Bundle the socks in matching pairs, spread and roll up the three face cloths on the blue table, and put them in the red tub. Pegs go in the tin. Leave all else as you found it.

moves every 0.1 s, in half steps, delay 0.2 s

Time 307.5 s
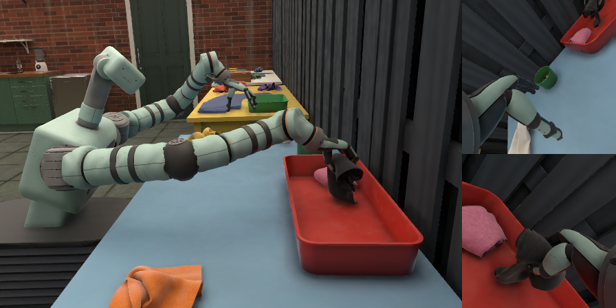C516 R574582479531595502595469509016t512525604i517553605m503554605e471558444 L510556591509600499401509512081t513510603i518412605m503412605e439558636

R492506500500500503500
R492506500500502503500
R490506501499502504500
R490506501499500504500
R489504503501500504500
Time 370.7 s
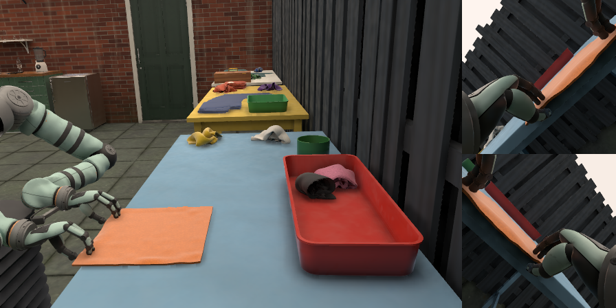C516 R419604424567574496574433496019t513523604i518555605m503555605e394574356 L420604466567574497426567503018t513476605i518445605m503445606e392584540

R503496500t500504500i500493499m500494499e499498496 L503494500t500496500i500505500m500506500
R503496500t500504500m500494499e499500496 L503494500t500496500i500505500m500506499
R503494500t500504500i500494499m500494499e499500496 L503494500t500495500i500505500m500506500
R503494500t500504500i500494500m500494500e499500496 L503496500t500495500i500506500m500506499
R503496500t500504500m500494500e499500496 L503496500t500495500i500506500m500506500
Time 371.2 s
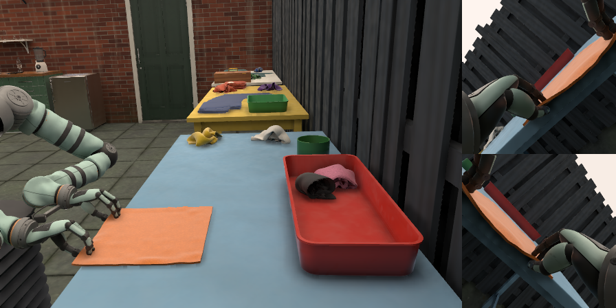C516 R420603424567574496574433496008t513529604i518548605m503549606e392575355 L422603466567574497426567504006t513470605i518451606m503451606e393583540

Rt499505500i500494499m500494499e499500496 Lt500493499i500508498m501507499
Rt500507499i500492498m500493499 L500498500t500491499i500509498m501507499
Rt500504499i500495499m500497499 Lt500492498i499507498m501504498
R500500500t500511496i499492497m501494497 Lt501485495i498511496m500506497
Rt501518494i498488495m501492496 Lt502478491i498515494m500508495
